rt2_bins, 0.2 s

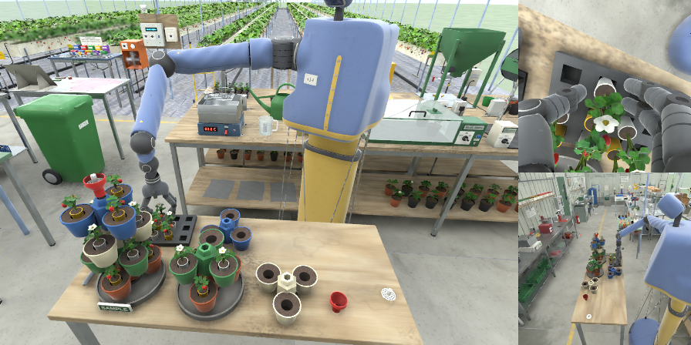R 741 -468 57, 0 1 -100, -76 65 0, 52, tips 0 -38 177, 15 37 178, -15 36 178. Base. Camera 1279 432 895, -70 -47 -54, -56 83 1

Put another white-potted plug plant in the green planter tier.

0 128 128 128 128 128 128 184 128 132 128 128 124 128 128 124 128 128 128 128
